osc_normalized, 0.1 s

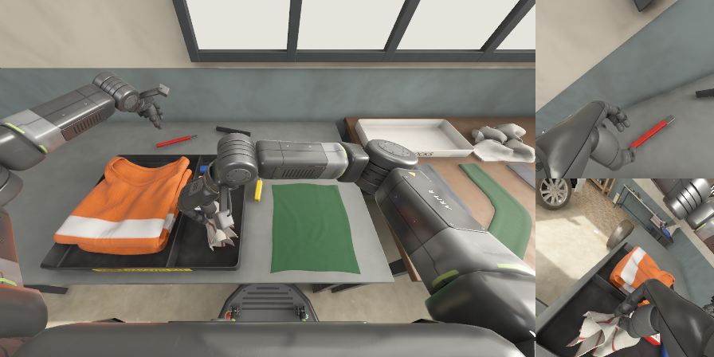R 290 164 134, 0 2 -100, -5 100 2, 0, tips 14 37 125, 25 47 125, 7 51 125, -10 43 56, -22 42 51. L 667 412 151, 14 4 -99, -93 -33 -14, 34, tips 15 -22 124, 24 -71 125, 6 -71 125, -10 -41 66, -22 -39 59. Base. Head 0 50. Camera 95 3 560, 60 0 -80, 0 -100 0

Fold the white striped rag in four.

[0.035, -0.042, 0.052, -0.002, 0.000, -0.005, 1.00, 0.000, 0.000, 0.000, 0.000, 0.000, 0.000, 0.000, 0.000, 0.000, 0.000, 0.000, 0.000, 0.000, 0.000, 0.000, 0.000, 0.000, 0.000, 0.000, 0.000, 0.000, 0.29, 0.000, 0.000, 0.000, 0.000, 0.000, 0.000, 0.000, 0.000, 0.000, 0.000, 0.000, 0.000, 0.000, 0.000, 0.000, 0.000, 0.000, 0.000, 0.000, 0.000]
